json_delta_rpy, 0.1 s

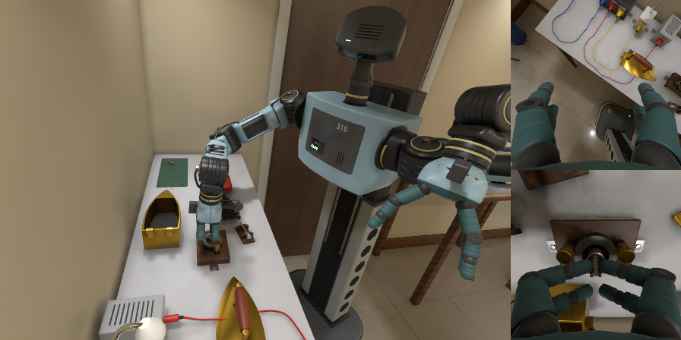R 486 -50 44, 8 -3 -100, 33 94 0, 7, tips 19 -11 109, 19 11 109, -19 11 109, -19 -11 109. L 316 376 317, 42 8 -90, 27 -96 4, 112, tips 19 66 131, 19 -66 131, -19 -66 131, -19 66 131. Base. Camera 720 496 583, -51 -73 -46, -84 53 10

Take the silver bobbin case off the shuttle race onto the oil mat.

{"right": {"position": {"x": 0.1, "y": 0.3, "z": -1.5}, "grip": 0.00}}
